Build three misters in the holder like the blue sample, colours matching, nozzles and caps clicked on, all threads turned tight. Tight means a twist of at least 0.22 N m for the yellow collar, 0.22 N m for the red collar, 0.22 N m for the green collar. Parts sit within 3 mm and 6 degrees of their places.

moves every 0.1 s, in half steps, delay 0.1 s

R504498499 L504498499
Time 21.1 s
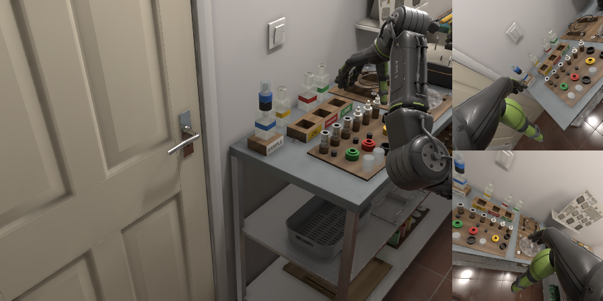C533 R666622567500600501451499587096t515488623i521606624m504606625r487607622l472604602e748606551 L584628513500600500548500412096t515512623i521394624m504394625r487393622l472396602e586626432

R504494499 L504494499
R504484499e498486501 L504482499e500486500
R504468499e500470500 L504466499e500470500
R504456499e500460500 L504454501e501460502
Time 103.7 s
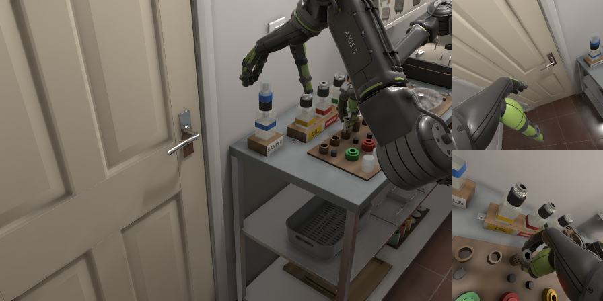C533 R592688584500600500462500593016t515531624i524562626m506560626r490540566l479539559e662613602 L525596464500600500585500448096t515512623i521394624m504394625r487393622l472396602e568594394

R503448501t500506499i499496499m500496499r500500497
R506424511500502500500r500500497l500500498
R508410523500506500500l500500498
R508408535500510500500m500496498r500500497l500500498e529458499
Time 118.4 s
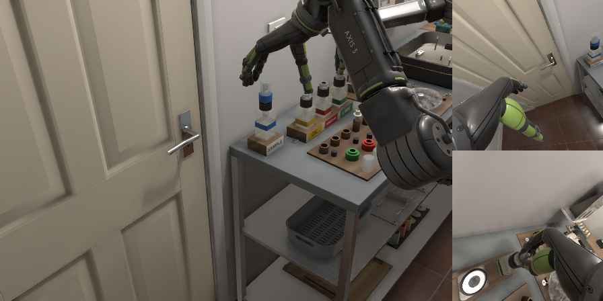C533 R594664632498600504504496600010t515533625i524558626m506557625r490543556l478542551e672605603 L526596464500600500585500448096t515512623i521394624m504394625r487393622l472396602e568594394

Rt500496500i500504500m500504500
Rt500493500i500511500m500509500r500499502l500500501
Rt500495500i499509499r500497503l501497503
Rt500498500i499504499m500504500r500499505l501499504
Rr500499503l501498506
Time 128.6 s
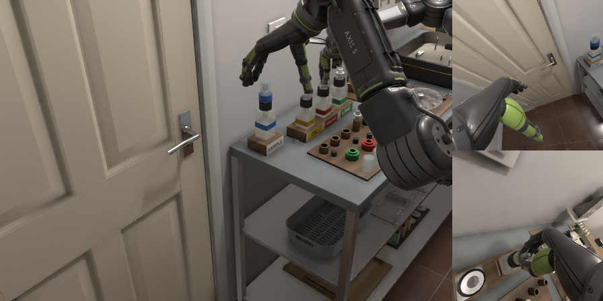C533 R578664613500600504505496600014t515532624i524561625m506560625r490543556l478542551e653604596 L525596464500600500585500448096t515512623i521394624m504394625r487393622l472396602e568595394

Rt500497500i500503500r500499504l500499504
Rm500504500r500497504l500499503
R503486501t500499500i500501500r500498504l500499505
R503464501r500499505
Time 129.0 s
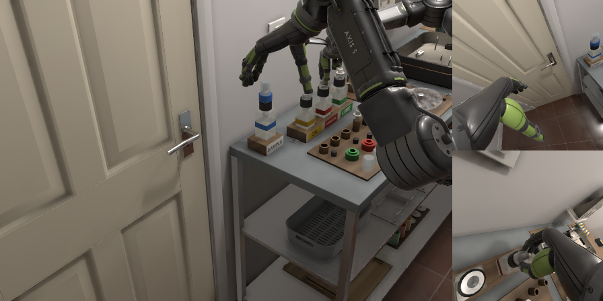C533 R578664613500600504504496600024t515528624i524565625m506567625r490540562l478540555e653604596 L525596464500600500585500448096t515512623i521394624m504394625r487393622l472396602e568594394

R512450492t500498500i500503500l501499504e509472497
R530446477498500501500t500498500
R547470463
R557514457497500499500
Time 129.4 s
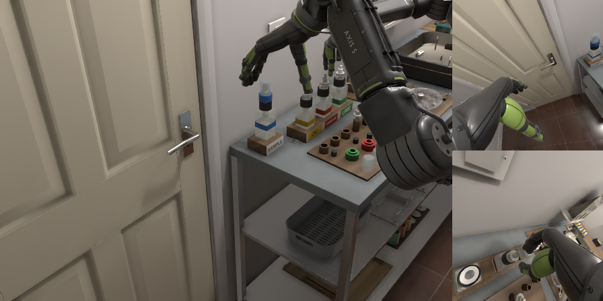C533 R582654610499600504504496600027t515526624i524568625m506568625r490540566l479539559e656599596 L525596464500600500585500448096t515512623i521394624m504394625r487393622l472396602e568594394

R561546456496500499500
R557560457
R554562459497500499500
R552560461497500499500
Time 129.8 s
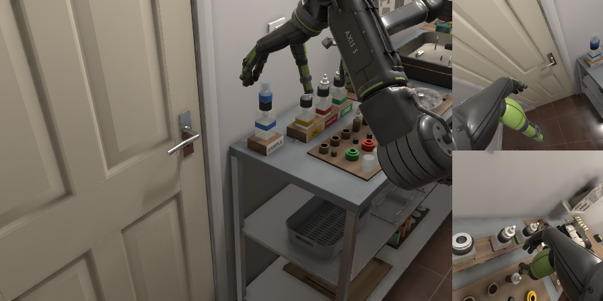C533 R594665601499600502504498600028t515525624i524568625m506568625r490540566l479539559e664602600 L526596464500600500585500448096t515512623i521394624m504394625r487393622l472396602e568594394

R545552466496500499500
R533536474
R522522484
R511508494
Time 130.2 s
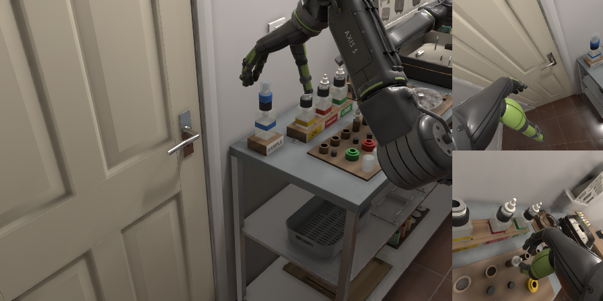C533 R602675594500600500504500600028t515525624i524568625m506568625r490540566l479539559e668606602 L526596464500600500585500448096t515512623i521394624m504394625r487393622l472396602e568594394

hold
hold
hold
hold
R503518501t500503499i500499500m500499500
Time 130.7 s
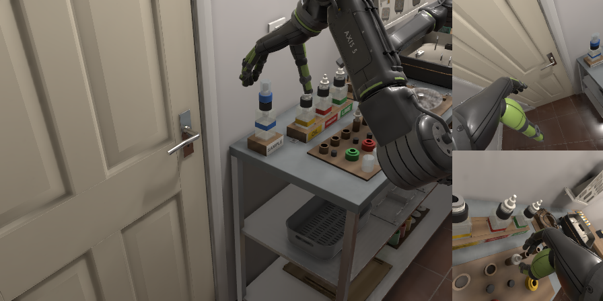C533 R603675594500600500504500600028t515525624i524568625m506568625r490540566l479539559e668607603 L525596464500600500585500448096t515512623i521394624m504394625r487393622l472396602e568594394

R503536503t501508498i500497499m500497499r500500498l500501498
R503542503t500502500i500499500m501500500r500500499l500501500
R503536501t500505500i500499500m500499500r500500498l500500499e489512499
R503522501t500497501i500501501m500501501r500500501l500500501e490502497
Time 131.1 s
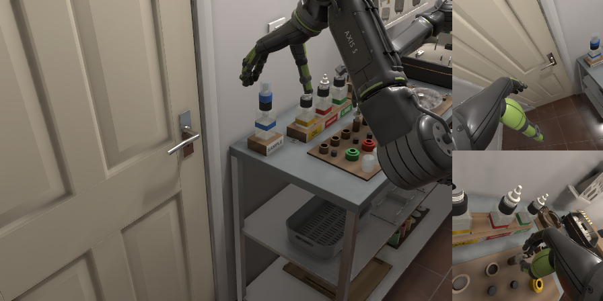C533 R603683594500600500504500600022t515530624i524567625m506566625r490540565l479539559e667610603 L525596464500600500585500448096t515512623i521394624m504394625r487393622l472396602e568594394

R502506499t500503500i500498500m500497500r500500499l501500500e495500497
Rt500499500i499500500m500499500r500500501l500500501e497500499
Rt500505499i500498499m500498499r500500499l500500499
Rt500501500i500499500r500500501l500500501
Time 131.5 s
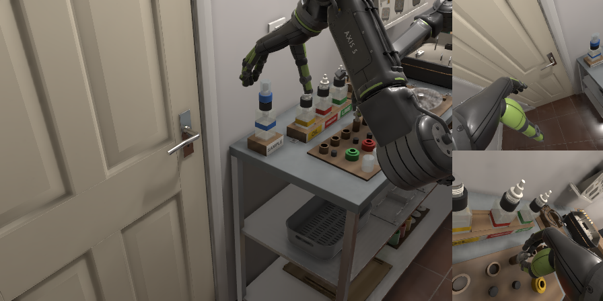C533 R603685594500600500504500600020t515531624i523566625m506565625r490540565l479539559e666610603 L525596464500600500585500448096t515512623i521394624m504394625r487393622l472396602e568595394

R503500501t500505499i500497500m500498500r500500499l500500499
Rt500501501m500497501r500500501l500500501
Rt500502501i500496500m500497501
Ri500496500m500496500
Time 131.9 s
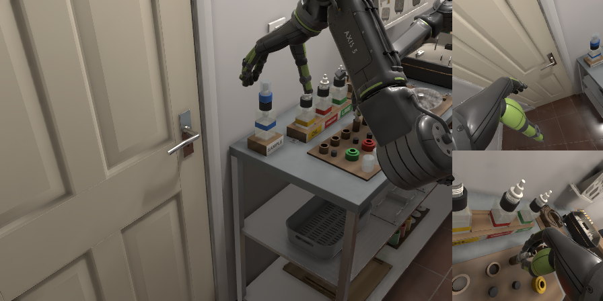C533 R603685594500600500504500600014t515534624i523563625m506563625r490540565l478539559e666610603 L525596464500600500585500448096t515512623i521394624m504394625r487393622l472396602e568594394

Rt500504500i500496500m500495500
Rt500505500i500496500m500495500
Rt500501500i500501500m500499500
R502498499t500505498i500499499m500499499
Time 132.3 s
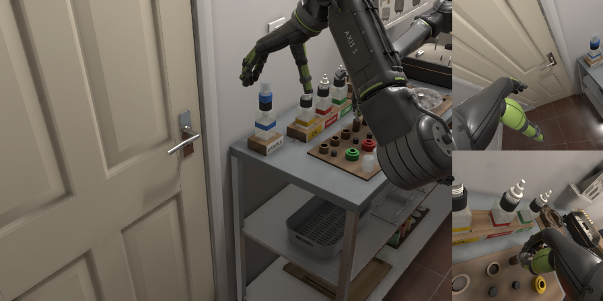C533 R603685594500600500504500600010t515535625i524560626m506559626r490540566l478539559e666610603 L525596464500600500585500448096t515512623i521394624m504394625r487393622l472396602e568594394

Rt500510496i499497498m500497497r500500497l501500497
R502494499t500507497i500497499m500498498
R502470499t500505499m500497499r500500497
R500442500r500500497l500500498
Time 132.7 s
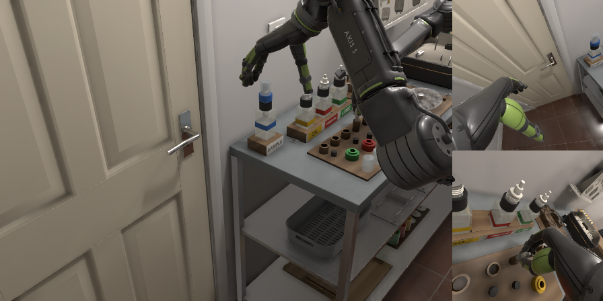C533 R603684594500600500504500600009t515536624i524561625m506560625r490540563l479539557e666610603 L525596464500600500585500448096t515512623i521394624m504394625r487393622l472396602e568594394

R489420498l500500498
R470410498r500501497l500501498
R444416496
R424426494
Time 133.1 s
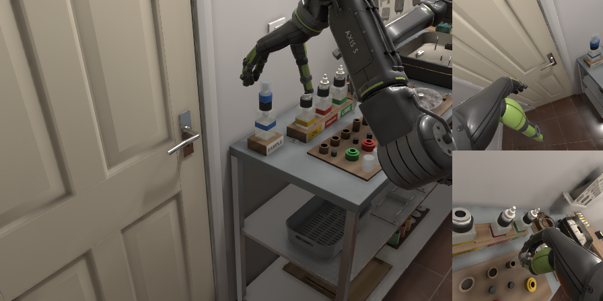C533 R598667594500600500504500600009t515536625i524560625m506559625r490540560l479540555e667603601 L526596464500600500585500448096t515512623i521394624m504394625r487393622l472396602e568594394

R415432493
R413434493t501506498r500501499l500500499
R413438492
R417444492t501507498i499497500
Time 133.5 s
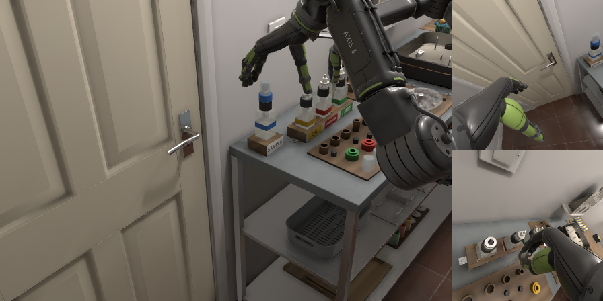C533 R579652592500600500504500600009t515536624i524560625m506559625r490541559l478540554e653597594 L525597464500600499585500448096t515512623i521394624m504394625r487393622l472396602e568594394

R433464495i499496499m500496498r500501499l500501499
R451488498t501508498m500495498r499501498l500501498
R475500500
Rt501508497r500501498
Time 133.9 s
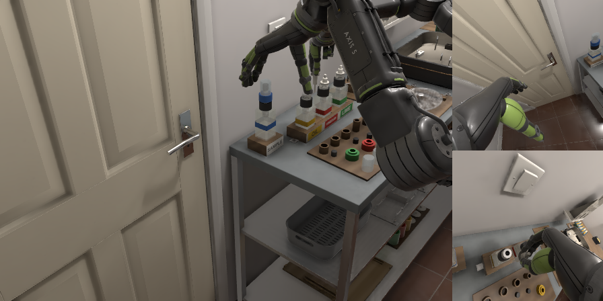C533 R565646591501600500504500600009t515536625i524560625m507559625r490542557l478541552e640596585 L525596463500600500585500448096t515512623i521394624m504394625r487393622l472396602e568594394

hold
hold
hold
hold
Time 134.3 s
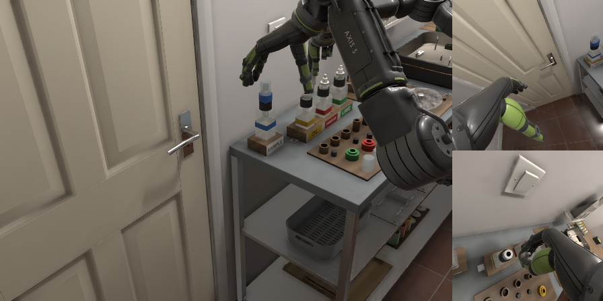C533 R565646591500600500504500600009t516536624i524560625m507559625r490543556l478541551e639596584 L526596464500600500585500448096t515512623i521394624m504394625r487393622l472396602e568594394

hold
hold
hold
R496502506510500505500
R487508511518500509500
